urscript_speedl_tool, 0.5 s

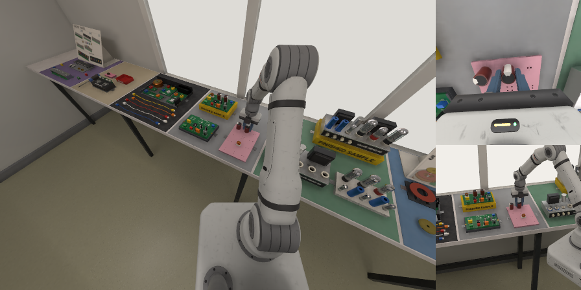R 180 644 613, 0 100 0, 87 0 -50, 29. Base. Head 0 53. Camera 682, 0 80 60, 100 0 0

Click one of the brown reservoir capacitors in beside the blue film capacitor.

speedl(in_tool([-0.002, -0.004, -0.040, 0.00, 0.00, 0.02]), a=5)
rq_move(255)
set_base([0.000, 0.000, 0.000])
set_head([0.00, 0.00])
